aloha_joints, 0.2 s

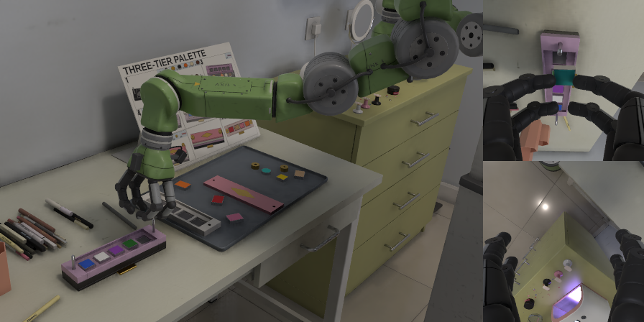R joints 10 -36 91 54 126 140 63, 436 -259 243, 0 0 -100, 60 80 0, 126, tips 18 -74 147, 18 74 147, -18 74 147, -18 -74 147. L joints 46 -16 64 39 16 -94 -5, 353 551 89, -5 25 -97, -98 -20 0, 18, tips 18 17 131, 18 -17 131, -18 -13 129, -18 13 129. Torso joints 796. Base. Camera -503 1012 695, 69 -57 -44, -61 -79 6
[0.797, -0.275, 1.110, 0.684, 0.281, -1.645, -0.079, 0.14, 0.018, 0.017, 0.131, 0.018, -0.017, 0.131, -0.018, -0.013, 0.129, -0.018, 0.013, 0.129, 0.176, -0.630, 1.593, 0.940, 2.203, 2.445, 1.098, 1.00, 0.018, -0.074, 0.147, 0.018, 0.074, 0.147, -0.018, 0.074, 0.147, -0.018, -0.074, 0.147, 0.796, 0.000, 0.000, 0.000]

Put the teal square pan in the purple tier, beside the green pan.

[0.808, -0.205, 1.033, 0.648, 0.251, -1.569, -0.151, 0.03, 0.018, 0.015, 0.130, 0.018, -0.013, 0.129, -0.018, -0.013, 0.129, -0.018, 0.013, 0.129, 0.176, -0.630, 1.593, 0.939, 2.202, 2.445, 1.098, 1.00, 0.018, -0.074, 0.147, 0.018, 0.074, 0.147, -0.018, 0.074, 0.147, -0.018, -0.074, 0.147, 0.796, 0.000, 0.000, 0.000]
